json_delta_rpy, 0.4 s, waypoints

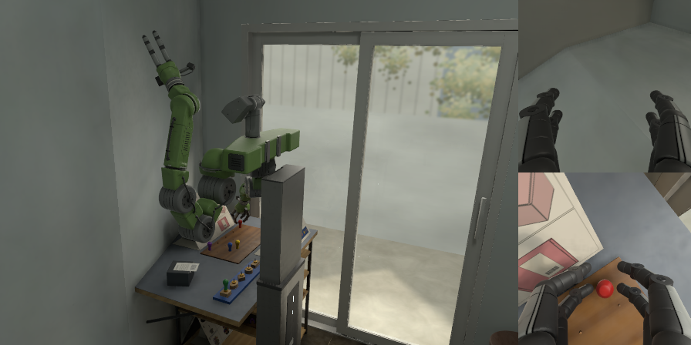R 477 -693 59, 33 -21 -92, -54 -84 0, 37, tips 18 -26 147, 18 26 147, -18 26 147, -18 -26 147. L 263 284 1102, 66 -31 68, 26 -76 -60, 126, tips 18 74 147, 18 -74 147, -18 -74 147, -18 74 147. Base. Camera -709 1454 1099, 42 -86 -28, -90 -44 2

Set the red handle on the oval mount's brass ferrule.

{"right": {"position": {"x": 0.3, "y": -0.3, "z": -19.5}, "rotation": {"roll": -0.1, "pitch": -0.1, "yaw": 0.0}, "index": {"index_x": 0.0, "index_y": 0.3, "index_z": 0.0}, "middle": {"middle_x": 0.0, "middle_y": 0.2, "middle_z": 0.0}, "ring": {"ring_x": 0.0, "ring_y": -0.7, "ring_z": 0.0}}, "left": {"position": {"x": -0.2, "y": 0.2, "z": 0.1}, "rotation": {"roll": -0.1, "pitch": 0.0, "yaw": 0.0}, "index": {"index_x": 0.0, "index_y": -0.1, "index_z": -0.1}, "middle": {"middle_x": 0.0, "middle_y": -0.1, "middle_z": -0.1}, "ring": {"ring_x": 0.0, "ring_y": 0.1, "ring_z": -0.1}}, "base": {"forward": -0.1, "left": 0.1, "turn_left": 0.0}}
